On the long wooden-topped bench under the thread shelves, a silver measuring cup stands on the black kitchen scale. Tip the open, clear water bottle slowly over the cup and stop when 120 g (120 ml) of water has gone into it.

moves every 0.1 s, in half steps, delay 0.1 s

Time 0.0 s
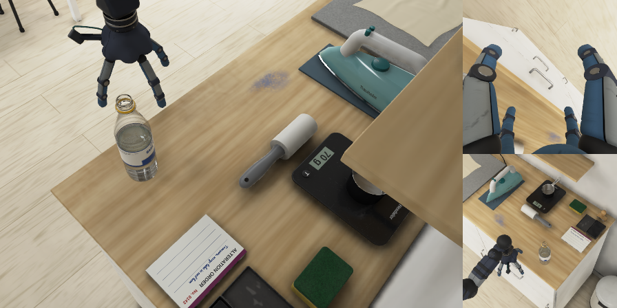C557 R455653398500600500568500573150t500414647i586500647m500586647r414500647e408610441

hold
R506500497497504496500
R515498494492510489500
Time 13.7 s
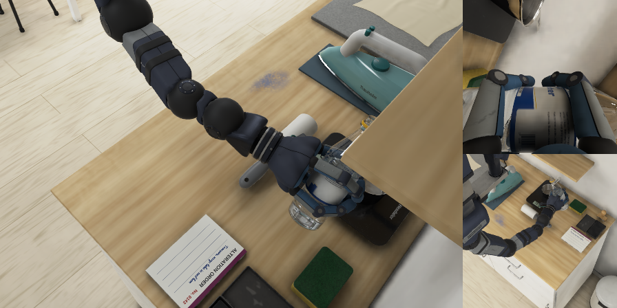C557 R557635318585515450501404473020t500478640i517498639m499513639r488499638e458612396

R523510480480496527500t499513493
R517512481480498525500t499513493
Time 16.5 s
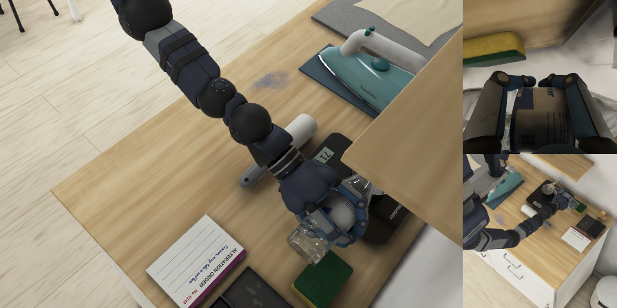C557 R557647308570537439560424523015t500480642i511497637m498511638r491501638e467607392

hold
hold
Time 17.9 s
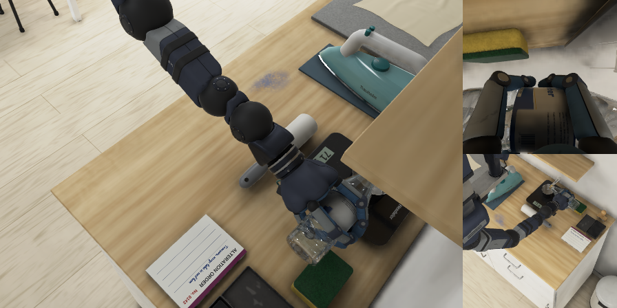C557 R557647308568537437564428527015t500480642i511497637m498511638r491501638e468607393

hold
R500498500
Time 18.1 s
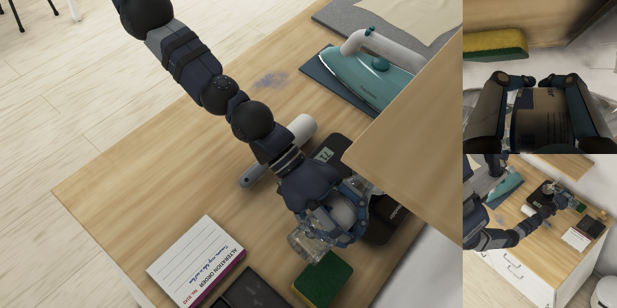C557 R557646308568537437564428527015t500480642i511497637m498511638r491501638e468607393

hold
hold
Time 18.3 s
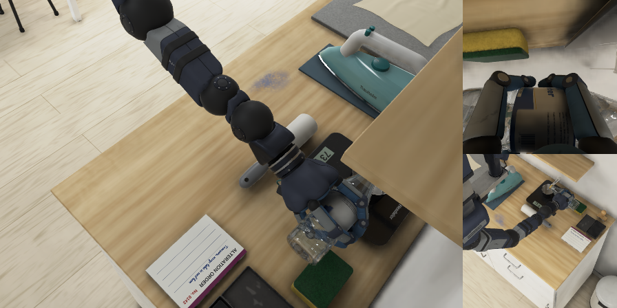C557 R557646308568537437564428527015t500480642i511497637m498511638r491501638e468607393

hold
hold
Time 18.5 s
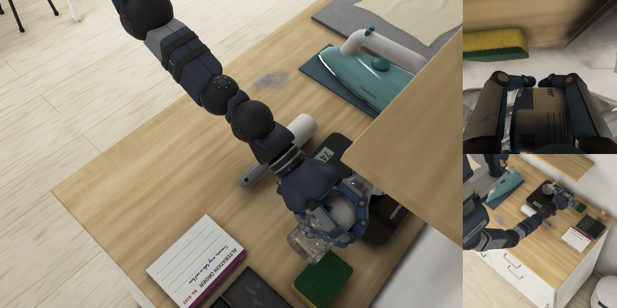C557 R557646308568537437564428527015t500480642i511497637m498511638r491501638e468607393

hold
R500498500498500502500
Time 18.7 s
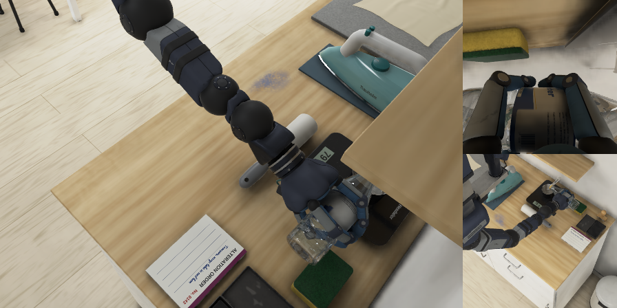C557 R557646308568537437564428527015t500480642i511497637m498511638r491501638e468607393

hold
R500498500498500502500
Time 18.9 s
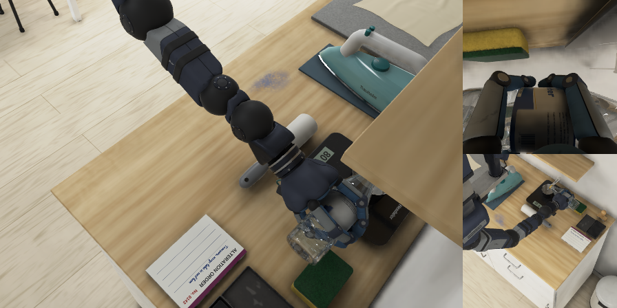C557 R557646308568537437565429527015t500480642i511497637m498511638r491501638e468607393

R500496498499500504500
R500496498499500504500
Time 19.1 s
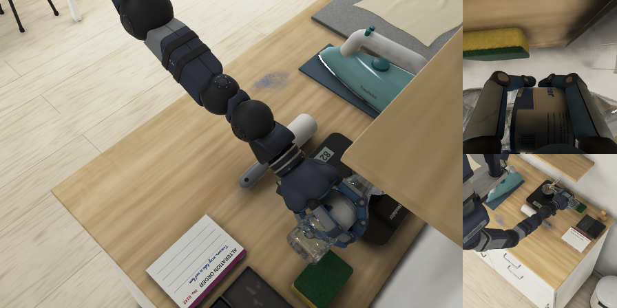C557 R557646308568537437565429528015t500480642i511497637m498511638r491501638e468607393

R502496498498500502500
hold
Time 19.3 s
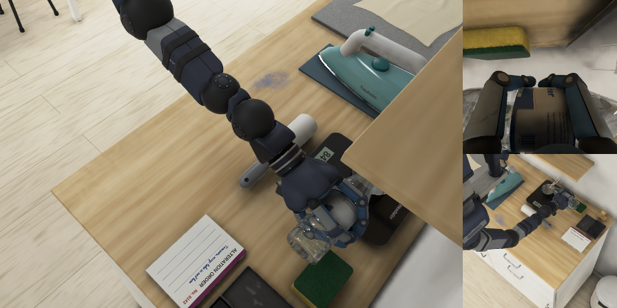C557 R557646308567538436566430528015t500480642i511497637m498511638r491501638e468607393

hold
hold
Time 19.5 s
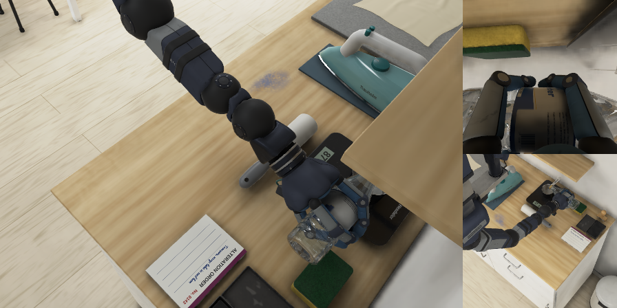C557 R557646308567538436566431529015t500480642i511497637m498511638r491501638e468607393

hold
hold
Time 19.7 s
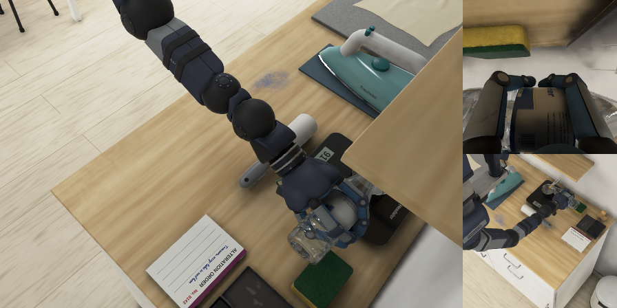C557 R557646308567538436566431529015t500480642i511497637m498511638r491501638e468607393

hold
hold
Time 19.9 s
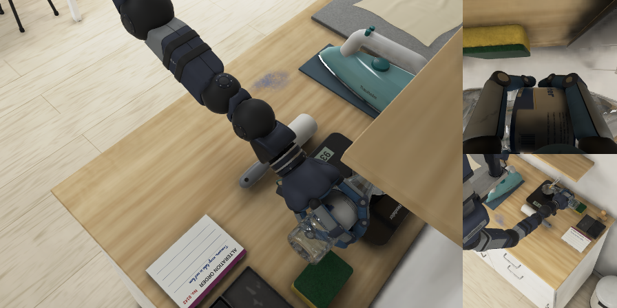C557 R557646308567538436566431529015t500480642i511497637m498511638r491501638e468607393

hold
hold
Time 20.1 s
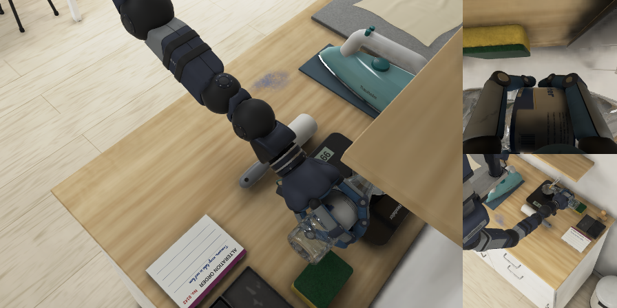C557 R557646308567538436566431529015t500480642i511497637m498511638r491501638e468607393

R500498500498500502500
hold
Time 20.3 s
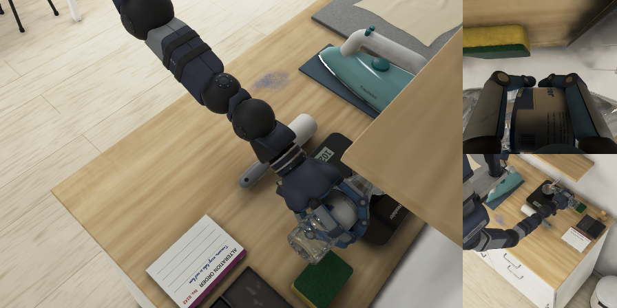C557 R557646308567538436566431529015t500480642i511497637m498511638r491501638e468607393

hold
hold
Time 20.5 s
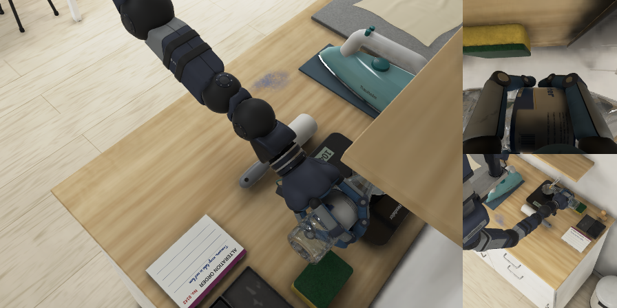C557 R557646308567537436567431529015t500480642i511497637m498511638r491501638e468607393

R500498500
R500498500498500502500
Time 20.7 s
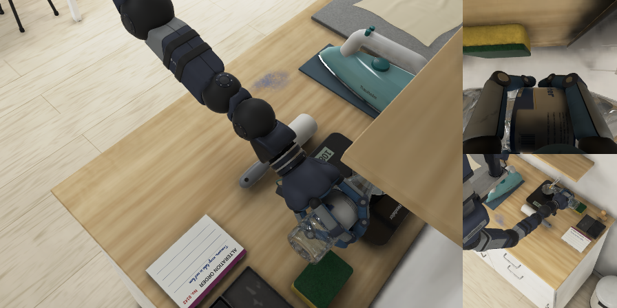C557 R557646308567537436567431529015t500480642i511497637m498511638r491501638e468607393

hold
R500498500
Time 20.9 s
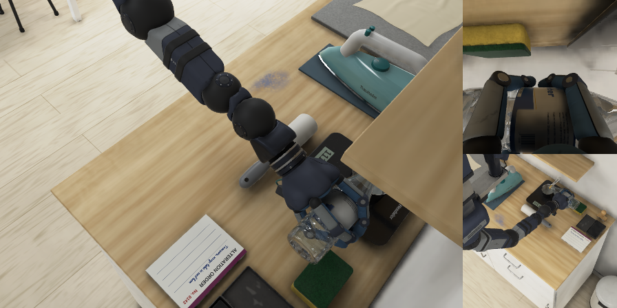C557 R557646308567537436567432530015t500480642i511497637m498511638r491501638e468607394

R500496498
R500496498500500502500
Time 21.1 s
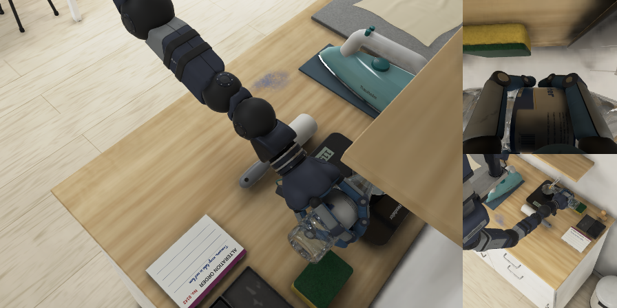C557 R557646308567537436567432530015t500480642i511497637m498511638r491501638e468607394

hold
R500498500498500502500
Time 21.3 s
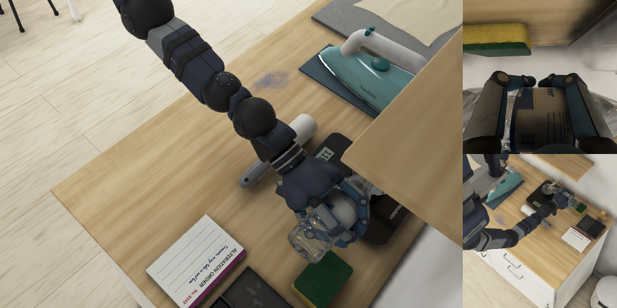C557 R557645308567538436567433530015t500480642i511497637m498511638r491501638e468607394

hold
hold
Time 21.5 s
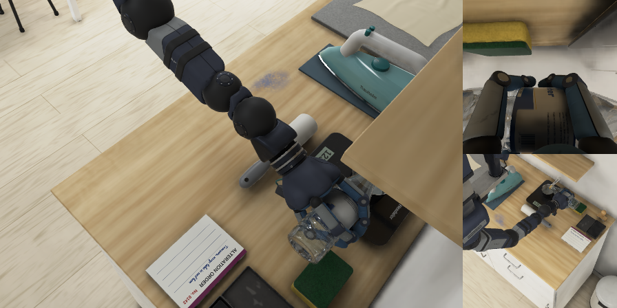C557 R557645307566538435568433530015t500480642i511497637m498511638r491501638e468607394

hold
hold
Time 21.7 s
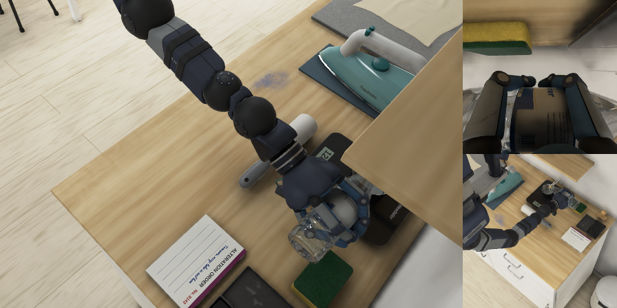C557 R557645308566537435568433531015t500480642i511497637m498511638r491501638e468607394

hold
hold
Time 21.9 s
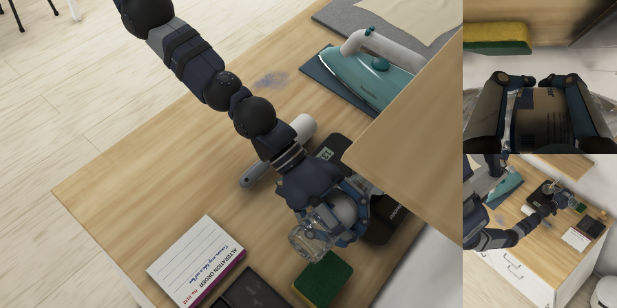C557 R557645308566537435568433531015t500480642i511497637m498511638r491501638e468607394

hold
hold
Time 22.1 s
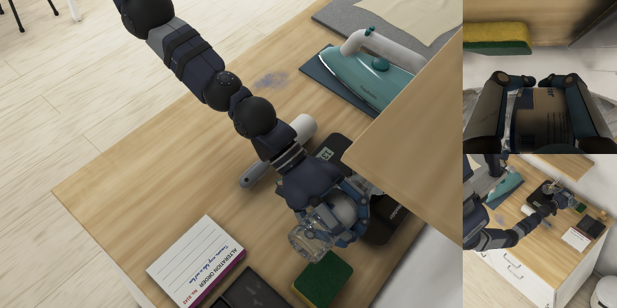C557 R557645308566537435568433531015t500480642i511497637m498511638r491501638e468607394

R500498500
R500496500498500502500
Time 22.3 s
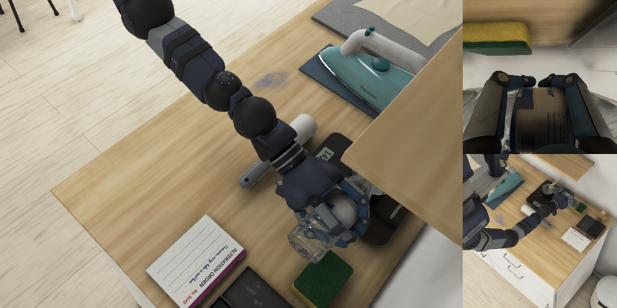C557 R557645308566537435568433531015t500480642i511497637m498511638r491501638e468607394

hold
R502498500498500502500
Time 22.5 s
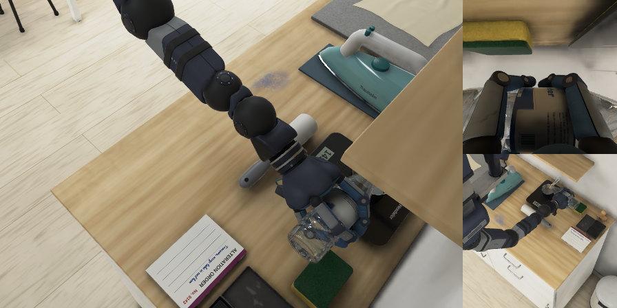C557 R557645308566537435568433531015t500480642i511497637m498511638r491501638e468607394

hold
hold
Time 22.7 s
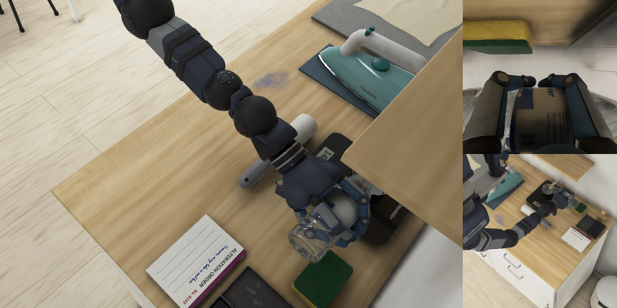C557 R556645308566537435568434531015t500480642i511497637m498511638r491501638e468607394

hold
hold
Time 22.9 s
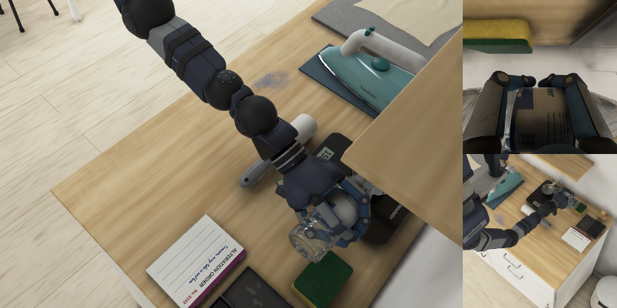C557 R557645307566537435569435532015t500480642i511497637m498511638r491501638e468607394

hold
hold
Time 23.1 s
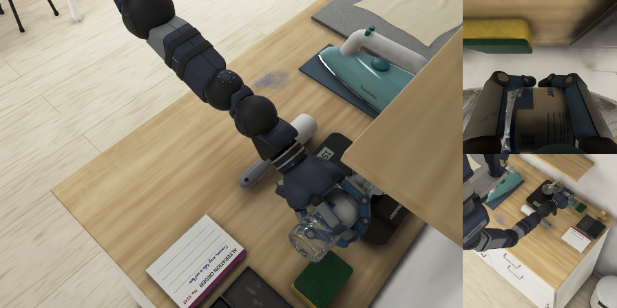C557 R557645307566537435569435532015t500480642i511497637m498511638r491501638e468607394

hold
hold
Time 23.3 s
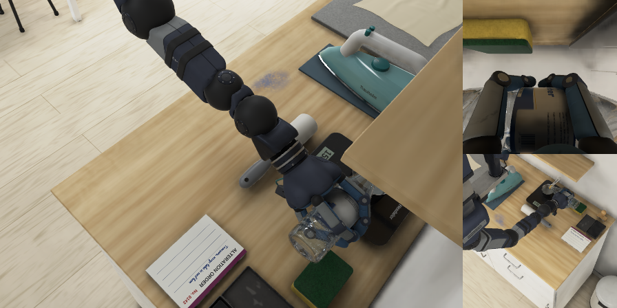C557 R557645307566537435569435532015t500480642i511497637m498511638r491501638e468607394

hold
hold
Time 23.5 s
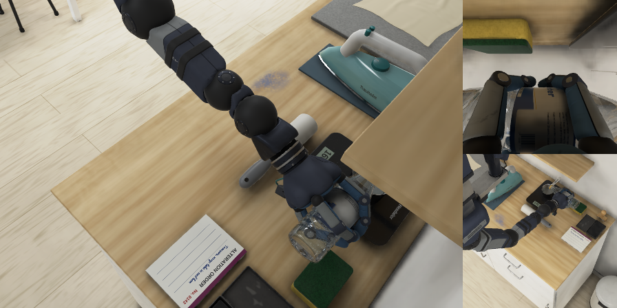C557 R557645307566537435569435532015t500480642i511497637m498511638r491501638e468607394

hold
hold
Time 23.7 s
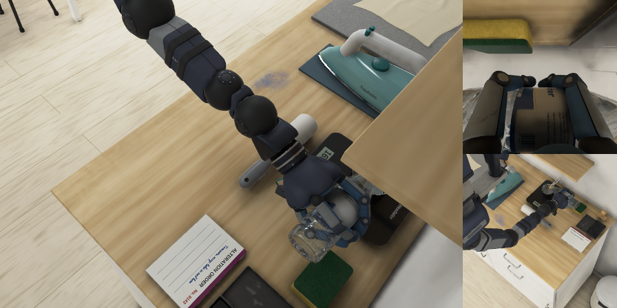C557 R557645307566537435569435532015t500480642i511497637m498511638r491501638e468607394

hold
hold
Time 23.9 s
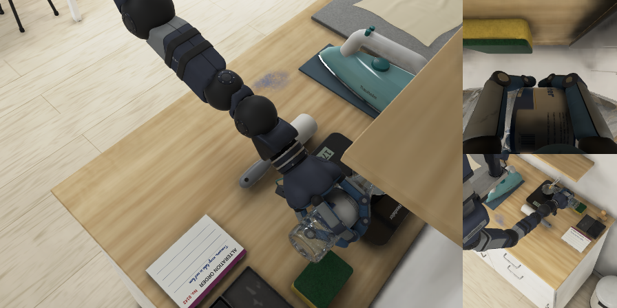C557 R557645307566537435569435532015t500480642i511497637m498511638r491501638e468607394

hold
hold
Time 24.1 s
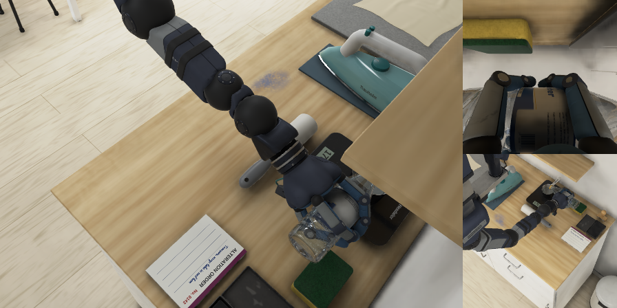C557 R557645307566537435569435532015t500480642i511497637m498511638r491501638e468607394

hold
hold
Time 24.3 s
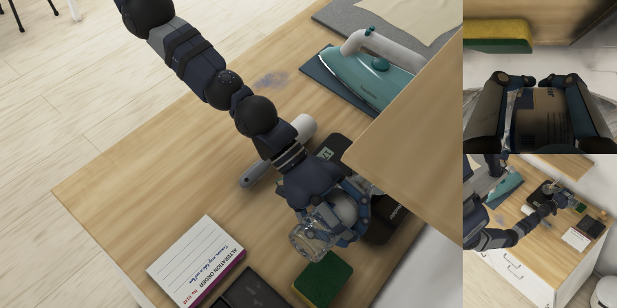C557 R557645307566537435569435532015t500480642i511497637m498511638r491501638e468607394

hold
hold
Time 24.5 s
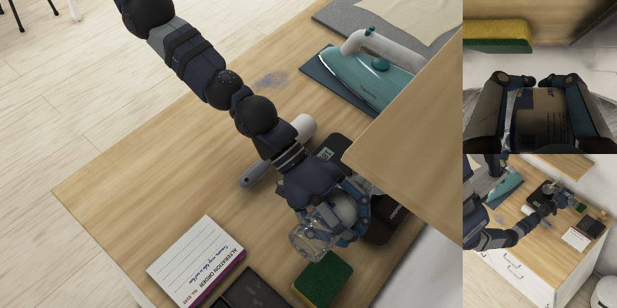C557 R557645307566537435569435532015t500480642i511497637m498511638r491501638e468607394

hold
hold
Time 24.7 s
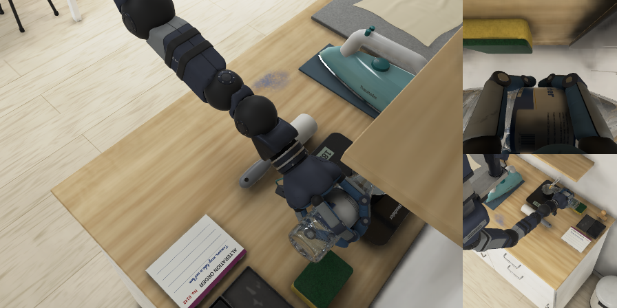C557 R557645307566537435569435532015t500480642i511497637m498511638r491501638e468607394

hold
hold
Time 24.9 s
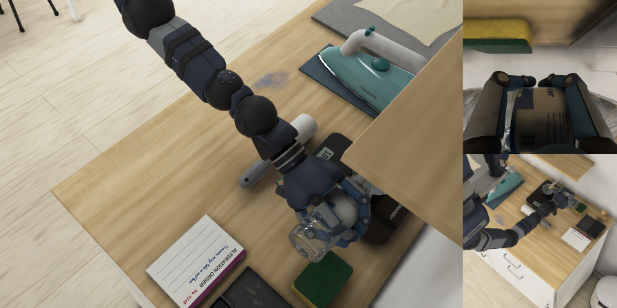C557 R557645307566537435569435532015t500480642i511497637m498511638r491501638e468607394

hold
hold
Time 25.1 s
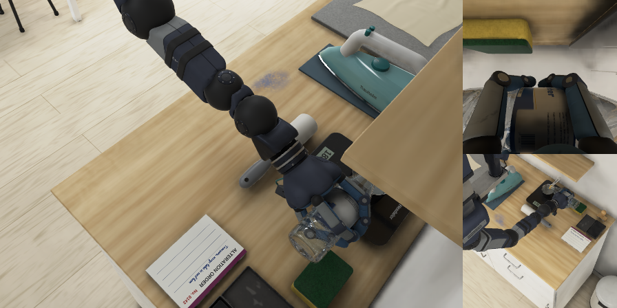C557 R557645307566537435569435532015t500480642i511497637m498511638r491501638e468607394

R500500500502500500500
R500504502511500490500
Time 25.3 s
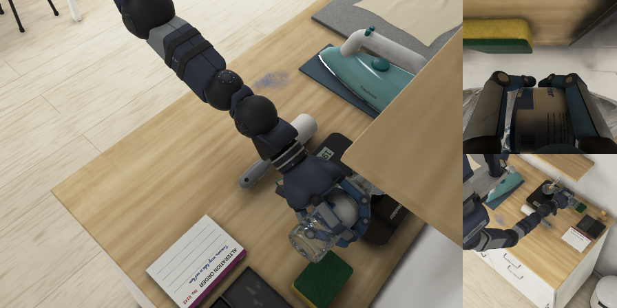C557 R557645307566537435569435532015t500480642i511497637m498511638r491501638e468607394

R502506502519500481500
R502504502523500476500
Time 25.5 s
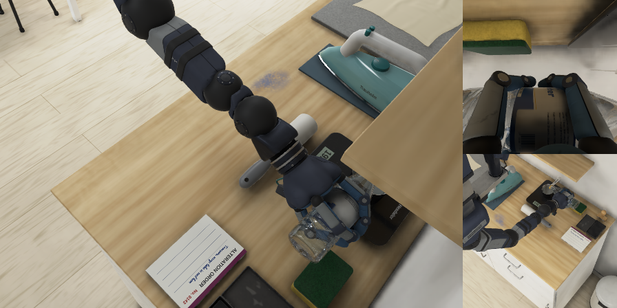C557 R557645308567537436567432530015t500480642i511497637m498511638r491501638e468607394

R507498505524500474500
R505492507526500474500
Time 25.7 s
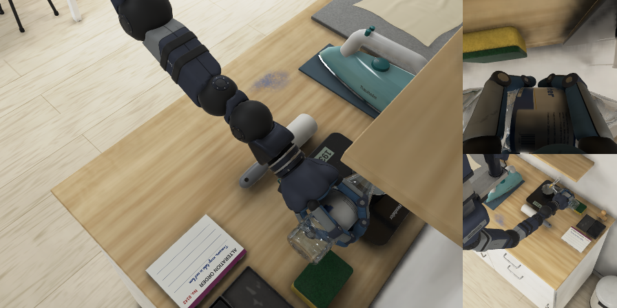C557 R557646308569537438562426525015t500480642i511497637m498511638r491501638e467607392

R505482509526500474500
R497476509524502474500
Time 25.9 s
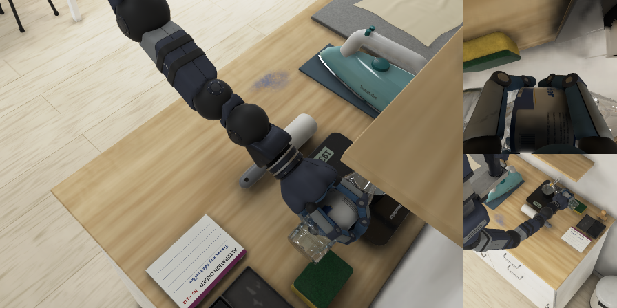C557 R558645309574535442552416515015t500480642i511497637m498511638r491501638e466607391

R490476512524502472500
R480474513524502470500
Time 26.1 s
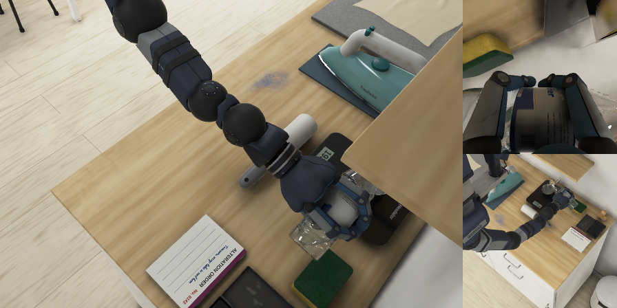C557 R558642310577533445543410507015t500480642i511497637m498511638r491501638e465608391

R476472514524502472500
R472472514522502472500
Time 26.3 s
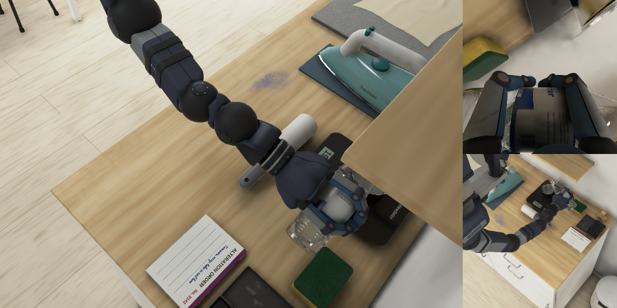C557 R556639312580529447533405498014t500480642i511497637m498511638r491501638e462609393

R472472514522504470500
R466476515522506470500
